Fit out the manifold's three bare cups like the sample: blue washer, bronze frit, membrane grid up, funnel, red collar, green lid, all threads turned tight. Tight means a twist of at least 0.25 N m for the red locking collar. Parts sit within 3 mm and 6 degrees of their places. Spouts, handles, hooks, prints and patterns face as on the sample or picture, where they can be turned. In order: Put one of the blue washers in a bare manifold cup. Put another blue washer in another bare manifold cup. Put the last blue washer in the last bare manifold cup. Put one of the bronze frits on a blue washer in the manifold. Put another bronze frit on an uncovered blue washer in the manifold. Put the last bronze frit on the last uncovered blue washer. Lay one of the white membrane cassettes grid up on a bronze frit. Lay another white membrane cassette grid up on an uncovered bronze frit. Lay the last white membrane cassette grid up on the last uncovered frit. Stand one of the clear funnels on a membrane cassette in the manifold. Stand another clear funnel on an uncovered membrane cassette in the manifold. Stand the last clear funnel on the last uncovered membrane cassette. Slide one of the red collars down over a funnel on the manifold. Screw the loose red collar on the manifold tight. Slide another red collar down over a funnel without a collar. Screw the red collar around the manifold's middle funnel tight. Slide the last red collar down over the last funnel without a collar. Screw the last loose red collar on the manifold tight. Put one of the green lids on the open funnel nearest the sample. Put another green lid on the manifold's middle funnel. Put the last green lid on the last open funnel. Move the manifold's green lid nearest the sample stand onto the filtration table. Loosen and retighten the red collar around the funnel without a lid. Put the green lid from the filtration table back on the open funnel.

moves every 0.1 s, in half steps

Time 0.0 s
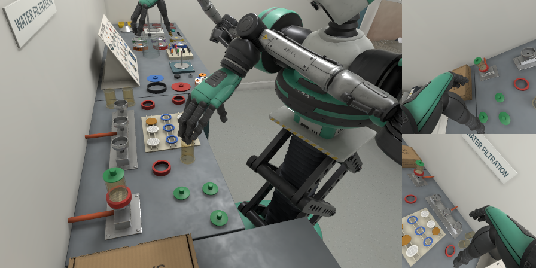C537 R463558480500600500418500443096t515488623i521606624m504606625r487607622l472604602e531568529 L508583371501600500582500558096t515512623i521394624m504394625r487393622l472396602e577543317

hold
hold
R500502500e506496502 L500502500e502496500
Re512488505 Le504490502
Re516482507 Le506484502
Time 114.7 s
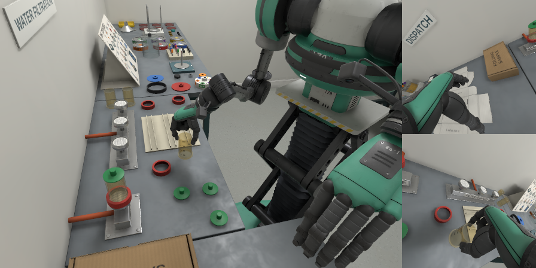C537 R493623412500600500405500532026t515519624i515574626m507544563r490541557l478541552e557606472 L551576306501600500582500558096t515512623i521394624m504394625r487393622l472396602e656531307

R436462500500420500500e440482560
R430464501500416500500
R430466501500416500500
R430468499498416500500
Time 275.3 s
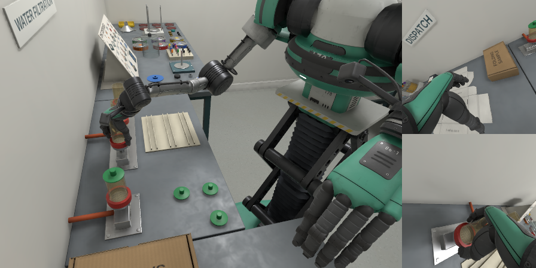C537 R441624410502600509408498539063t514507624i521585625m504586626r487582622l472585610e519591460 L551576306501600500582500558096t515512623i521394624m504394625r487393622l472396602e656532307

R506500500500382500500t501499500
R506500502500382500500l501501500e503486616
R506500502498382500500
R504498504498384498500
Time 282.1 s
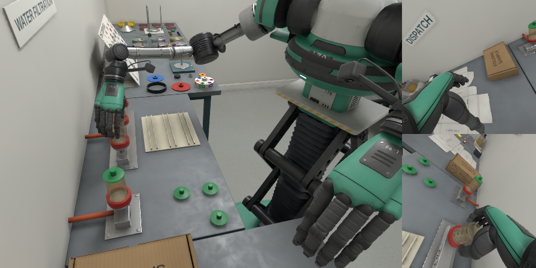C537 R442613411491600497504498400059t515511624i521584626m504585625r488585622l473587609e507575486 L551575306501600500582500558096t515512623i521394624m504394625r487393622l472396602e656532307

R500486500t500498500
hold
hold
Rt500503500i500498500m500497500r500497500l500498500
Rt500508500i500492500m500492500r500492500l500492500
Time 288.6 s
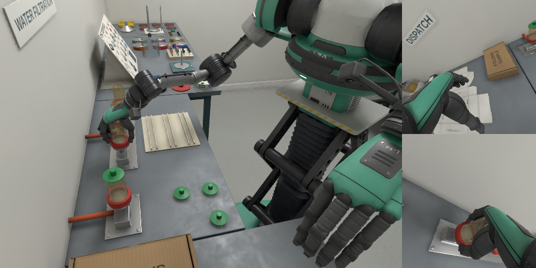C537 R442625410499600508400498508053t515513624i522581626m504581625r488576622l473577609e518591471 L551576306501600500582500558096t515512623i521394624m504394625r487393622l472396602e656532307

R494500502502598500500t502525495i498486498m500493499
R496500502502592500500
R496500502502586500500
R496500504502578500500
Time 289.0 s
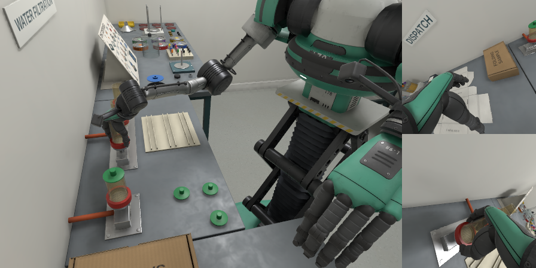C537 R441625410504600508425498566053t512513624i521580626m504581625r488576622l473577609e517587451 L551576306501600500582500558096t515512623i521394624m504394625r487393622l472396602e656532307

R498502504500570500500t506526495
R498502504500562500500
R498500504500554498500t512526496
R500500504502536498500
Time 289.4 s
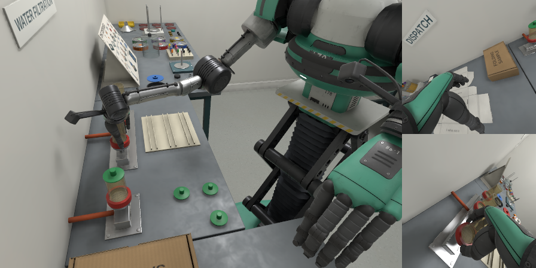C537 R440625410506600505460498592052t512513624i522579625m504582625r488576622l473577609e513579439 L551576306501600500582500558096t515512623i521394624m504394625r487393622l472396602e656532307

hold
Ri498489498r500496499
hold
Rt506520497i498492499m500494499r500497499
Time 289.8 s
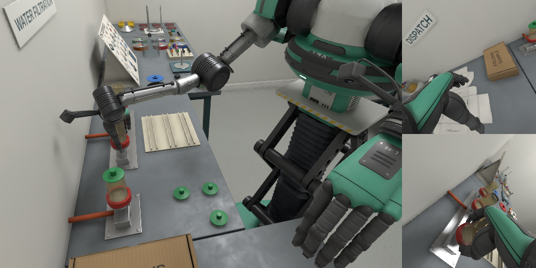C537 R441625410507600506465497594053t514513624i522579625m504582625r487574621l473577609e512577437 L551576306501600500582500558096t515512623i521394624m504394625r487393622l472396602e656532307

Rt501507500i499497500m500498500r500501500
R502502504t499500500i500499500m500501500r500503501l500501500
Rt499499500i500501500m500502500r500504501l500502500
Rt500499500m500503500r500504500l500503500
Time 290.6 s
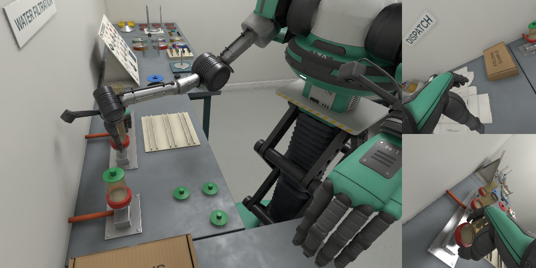C537 R441625410508600506466497594067t514506624i522586626m504588626r487585622l472586609e512577437 L551576306501600500582500558096t515512623i521394624m504394625r487393622l472396602e656532307

Rt501499500i499502500m500500499
Rm500499500r500501500l500502500
hold
Rt500501500
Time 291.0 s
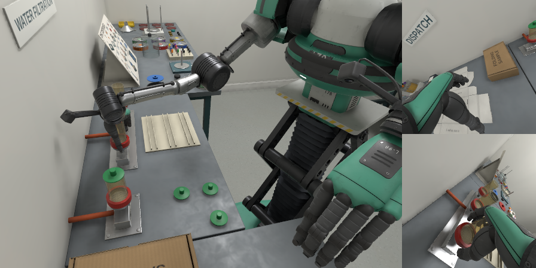C537 R441625410508600506466497594069t515504624i521588626m504588625r487589622l472591609e512577437 L551576306501600500582500558096t515512623i521394624m504394625r487393622l472396602e656532307

hold
hold
R500478500498500502500
R502454500496500504500
R502424498494500506500e519512483
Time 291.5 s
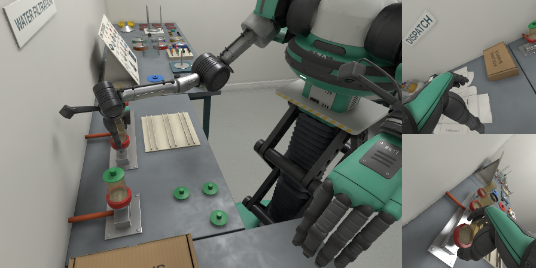C537 R441621410506600505466498594069t515505624i521588626m504588625r487589622l472591609e512577438 L551576306501600500582500558096t515512623i521394624m504394625r487393622l472396602e656532307

R502406500493500508500e537510454
R504406504495500508500e539502445
R504422506497500508500e527494456
R502456502498500504500e512494475
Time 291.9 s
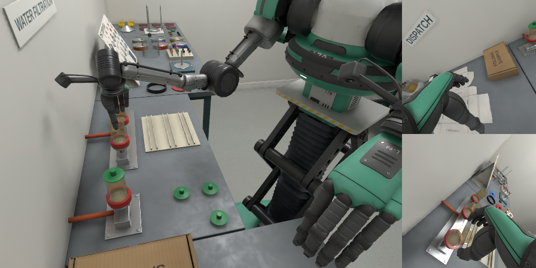C537 R441603410501600500466500594068t515505624i521588626m504588626r487589622l472591609e519578430 L551575306501600500582500558096t515512623i521394624m504394625r487393622l472396602e656531307

R500482502e503498490
hold
hold
hold
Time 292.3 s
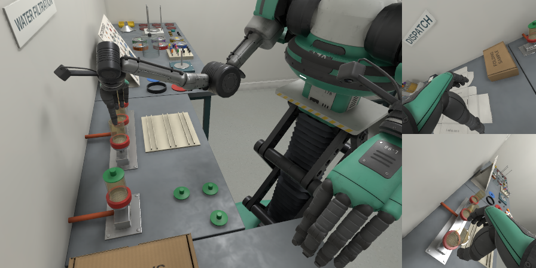C537 R441601411500600499466501594068t515505624i521588626m504588626r487589622l472591609e520578428 L551576306501600500582500558096t515512623i521394624m504394625r487393622l472396602e656532307

Rt500498500i499503500m500495499r500498500
Rt500493500i497508500m500478490r500483496l501492502
Rt500487500i495511500m501463472r501460479l504466498
Rt500486499i495513498m502464460r502455455l507449477
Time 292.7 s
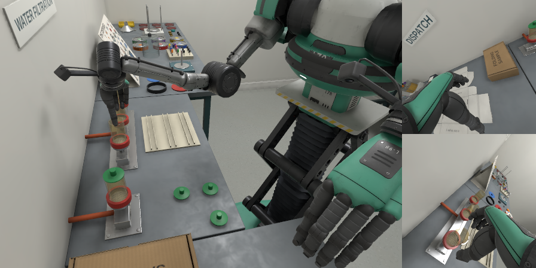C537 R441601410500600500466500594068t515497625i518597626m504564613r487568616l474577611e520578428 L551576306501600500582500558096t515512623i521394624m504394625r487393622l472396602e656532307

Rt501490498i497509498m502479462r503473452l505461456
Rm501493478r501492469l502484458
Rl499501476
R500500500m500500497r500500496l500501491
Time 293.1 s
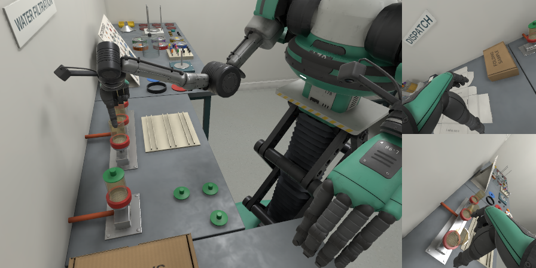C537 R441601410500600500466500594072t515488623i515606624m506544576r490540568l478539564e520578428 L551576306501600500582500558096t515512623i521394624m504394625r487393622l472396602e656532307

R502498498500498500500t500508502i500497501l501501496
R510486493500488500500t500514502i500492502
R521476485500474500500t500516501i500489501
R544482467500456500500t500512500i500488501l500500499
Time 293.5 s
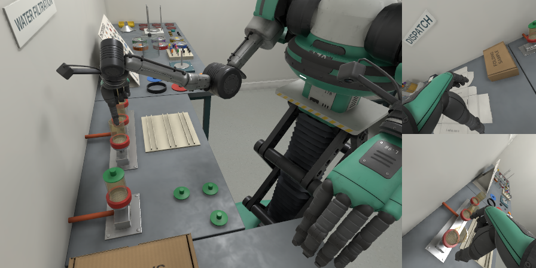C537 R443599409500600500458500591055t516501625i515597626m506544575r490540566l479539560e521580429 L551576306501600500582500558096t515512623i521394624m504394625r487393622l472396602e656532307

R567498450500442500500t500510500i500489500e546556525
R582514439500432500500t500511500i500488500e543562549
R586526434502428500500t500513500i500489500e534558564
R586532434502426500500t500511500i500489500e538550558
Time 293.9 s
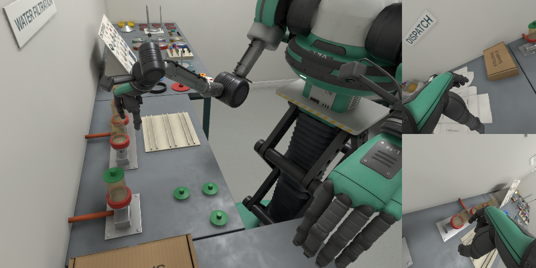C537 R458600398499600500423500564034t516514625i515582626m506544575r490540566l479539560e529591437 L551575306501600500582500558096t515512623i521394624m504394625r487393622l472396602e656531307

R586532434500424500500t500509500i500488500e543544545
R586530434500424498500t500508500i500488500e546536537
R588530434500426498500t500505499i500493499m500500499r500500499e542530535
R586530434500428498500t499500500i500498500m500500499r501500500e533524538
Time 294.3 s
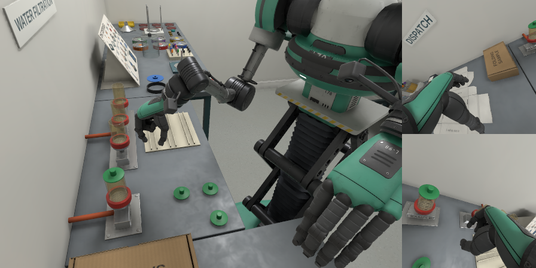C537 R476606385500600501401500516016t516525625i515569625m506544574r490540566l479539560e538599445 L551575306501600500582500558096t515512623i521394624m504394625r487393622l472396602e656531307

R584530434498426500500t500501500i500498500m500500501r500500501e503514550
R584530434500426500500t500511497i501488497m500500499r500500499l500500499e472502558
R584530436500426498500t500502500i500498500m500500501r499500500l501500500e455492555
R584530436500426498500e466492538
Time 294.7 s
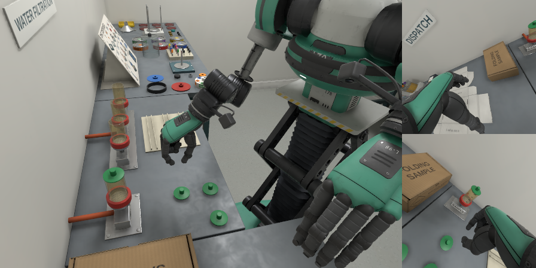C537 R494612371499600501406499465007t515531623i516562624m506543574r490540565l479539559e535600455 L551576306501600500582500558096t515512623i521394624m504394625r487393622l472396602e656532307

R584530436500426498500m500500501r500500501l500500501e485496521
R584532434500426498500i499502500e496498506
R580534437500428498500e496498498
R573542443498432498500e494496498
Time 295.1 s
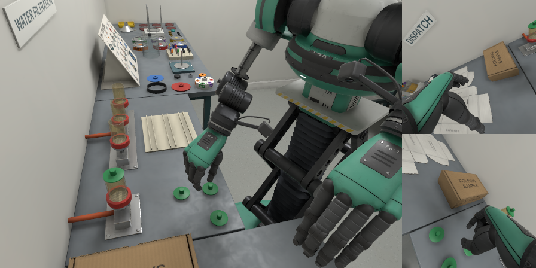C537 R511619359499600501436500423014t515527625i515567625m506543575r490540566l478539560e533599457 L551575306501600500582500558096t515512623i521394624m504394625r487393622l472396602e656532307

R561548452498438498500
R538548467498450498500
R517540483500466500500
R502524494500482500500
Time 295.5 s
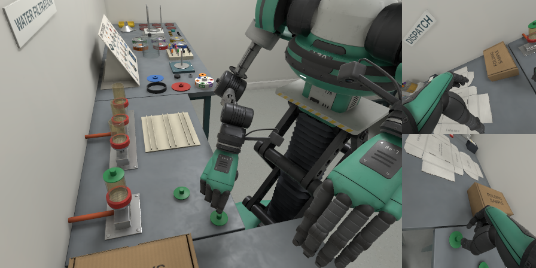C537 R521628352500600501467500405014t515527625i515567625m506543575r490540566l478539560e531599457 L551576306501600500582500558096t515512623i521394624m504394625r487393622l472396602e656531307

R498510498
hold
hold
hold
hold
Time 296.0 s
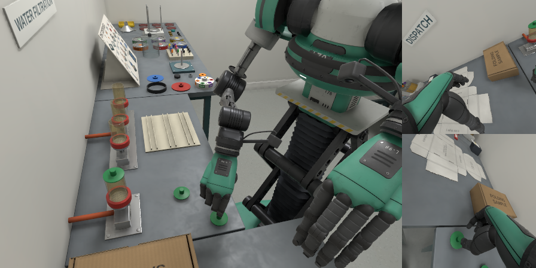C537 R521629351500600500470500405014t515527625i515567625m506543575r490540566l478539560e531598457 L551576306501600500582500558096t515512623i521394624m504394625r487393622l472396602e656531307

R496516504
R494534506
R495544508
R494540506498500500500
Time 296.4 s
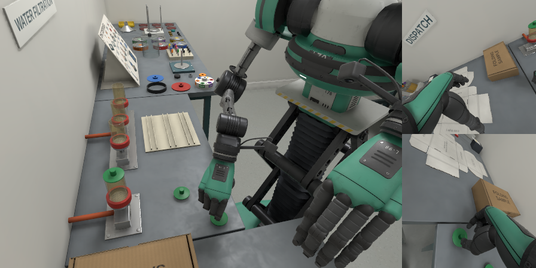C537 R520636352500600500470500405014t515527625i515567625m506543575r490540566l478539560e532599459 L551576306501600500582500558096t515512623i521394624m504394625r487393622l472396602e656531307

R496534506
R498526504
R500516500
R500510500
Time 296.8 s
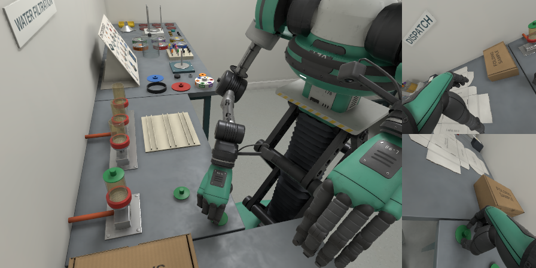C537 R519640353500600499470499405014t515526625i515567625m506543575r490540566l478539560e533600461 L551576306501600500582500558096t515512623i521394624m504394625r487393622l472396602e656531307

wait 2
Rt500504500i500498500
Rt500506500i500501500
hold
R500504500t500506500
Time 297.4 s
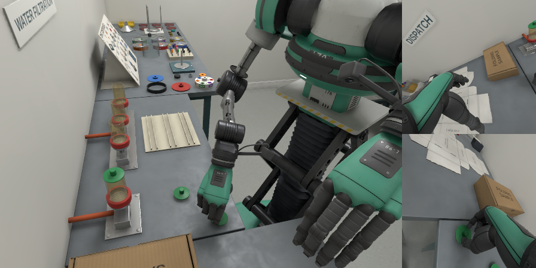C537 R520640353500600500470500405011t515529625i515568625m506543575r490540566l478539560e533600461 L551575306501600500582500558096t515512623i521394624m504394625r487393622l472396602e656531307

Rt500506500
Rt500505500
Rt500501499i500499500
Rt501504498i501496499m500500498r500500498l501500498
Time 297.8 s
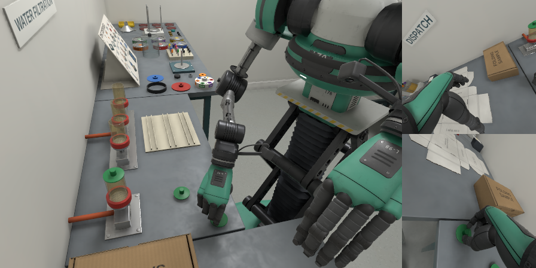C537 R520640353500600500470500405006t515534625i515568625m506543575r490540566l478539560e533600461 L551575306501600500582500558096t515512623i521394624m504394625r487393622l472396602e656531307

Rm500500497r500500497
Rm500500497r500500497l500500497
Rt500502500m500500497r500500497
Rm500500497l500500498
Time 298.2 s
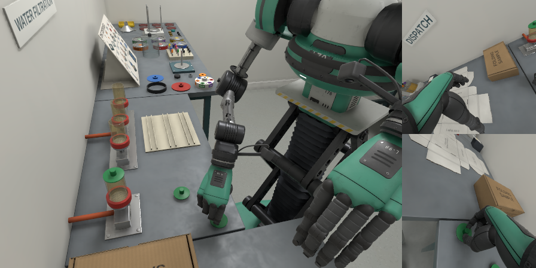C537 R519641353500600499470499405002t515537623i516564624m506544571r490540563l478539557e533600461 L551576306501600500582500558096t515512623i521394624m504394625r487393622l472396602e656531307

Rm500500497r500501498
hold
Ri499499500l500501499
Ri500499500
Rl501500500
Rt500499500i500501500l500499501
Rt500498500i500502500
Rt500497500i500503500
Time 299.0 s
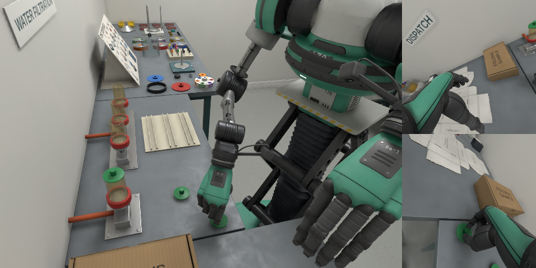C537 R519641353500600499470499405002t515537623i516565624m506544568r490541561l478539556e533600461 L551576306501600500582500558096t515512623i521394624m504394625r487393622l472396602e656531307

hold
hold
Ri500502500
hold
Rt500498501
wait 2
R500484500
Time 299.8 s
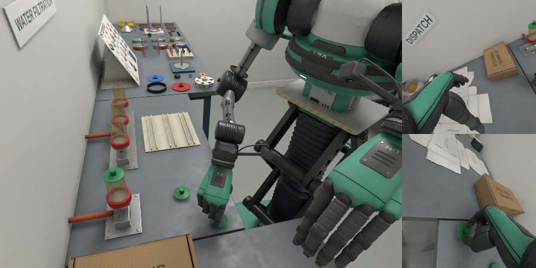C537 R519640353500600500470499405006t515535624i516568624m506544568r490541561l478539556e533600461 L551576306501600500582500558096t515512623i521394624m504394625r487393622l472396602e656531307

R502464502t500497500
R502442500500500498500t500495500m500500502r500499502l501500501
R502440502502500498500t500494500i499500501m500500504r500500502l501500502
R502458500t500495501i499499501m500500504r500500502
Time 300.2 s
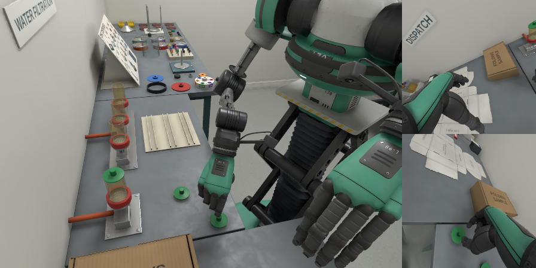C537 R520630353501600500470500405012t515529624i516568625m506543571r490541563l479539557e531599460 L551575306501600500582500558096t515512623i521394624m504394625r487393622l472396602e656531307

R502484500t500496501r500500502l500500502
Rm500500502r500500502
Rt500499500m500500502r500500502
R500502500l500500501
R498516498
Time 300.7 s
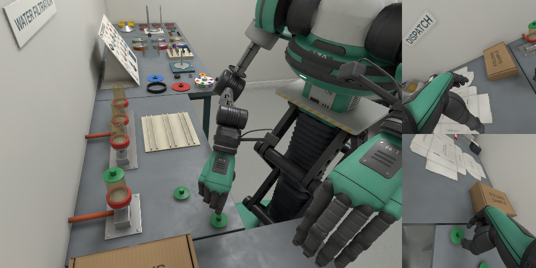C537 R520629353501600500470500405014t515527625i515567625m506543574r490541565l478539559e531598459 L551576306501600500582500558096t515512623i521394624m504394625r487393622l472396602e656531307

R498532494
R498542494500500502500
R497540492
R498534496
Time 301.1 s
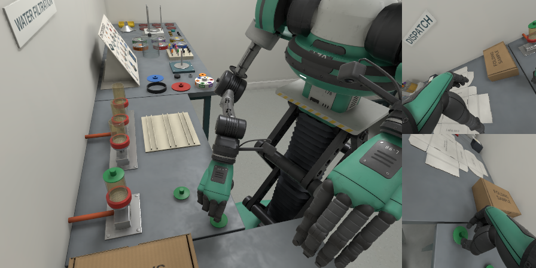C537 R519637352500600500470500405014t515526624i515567625m506543574r490541566l478539560e532599459 L551576306501600500582500558096t515512623i521394624m504394625r487393622l472396602e656531307

R500526498
R500516500
R500510500
hold
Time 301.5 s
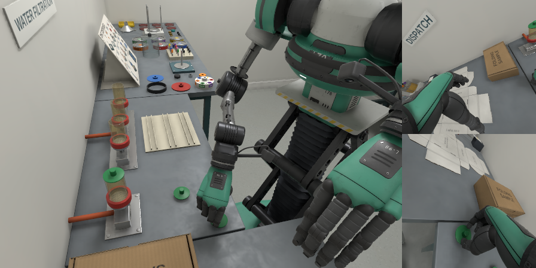C537 R519640351500600500470500405014t515526624i515567625m506543574r490541566l478539560e533600459 L551575306501600500582500558096t515512623i521394624m504394625r487393622l472396602e656531307

hold
Rt500503500i500498500
Rt500505500i500496500
hold
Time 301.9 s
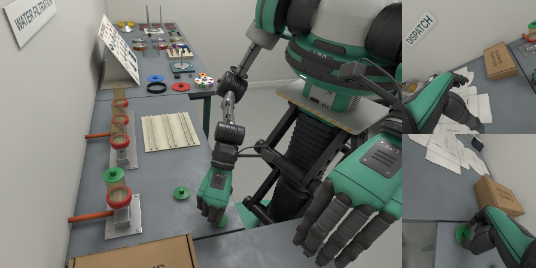C537 R519640351500600500470500405012t515527625i515566625m506543574r490541566l478539560e533600459 L551575306501600500582500558096t515512623i521394624m504394625r487393622l472396602e656531307

Rt500506500i500501500
Rt500505500
Rt500503499i500496499
Rt500502499i500494499m500500497r500500498l501500498
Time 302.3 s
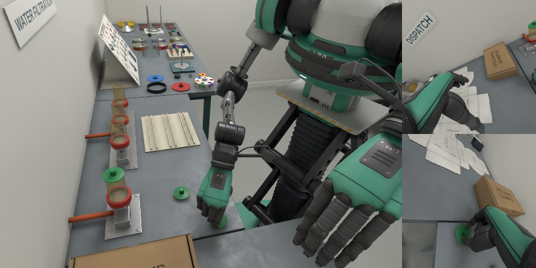C537 R519640351500600500470500405008t515532625i515567625m506543574r490541566l478539560e533600459 L551575306501600500582500558096t515512623i521394624m504394625r487393622l472396602e656531307

Rt501502499i501493499r500500497
Rm500500497l501500497
Rm500500497r500500497
Rt500502500l500501498
Ri500499500
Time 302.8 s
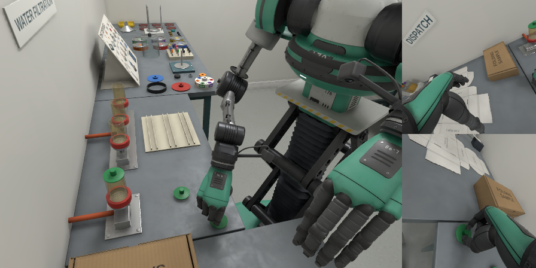C537 R519640351500600500470500405004t515533624i516561625m507543569r490541561l479540556e533600459 L551575306501600500582500558096t515512623i521394624m504394625r487393622l472396602e656531307

Rr500501499
Rt500503499i500498499m500500499
hold
R500500500i500498500
hold
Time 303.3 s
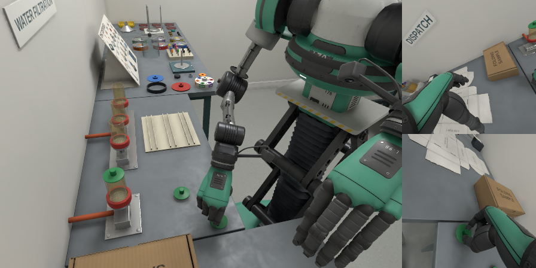C537 R519640351500600500470500405003t515534624i516560624m507544568r490541561l479540555e533600459 L551576306501600500582500558096t515512623i521394624m504394625r487393622l472396602e656531307

R500496500
R500488502
R498480504i500497499
R483466513500504500500
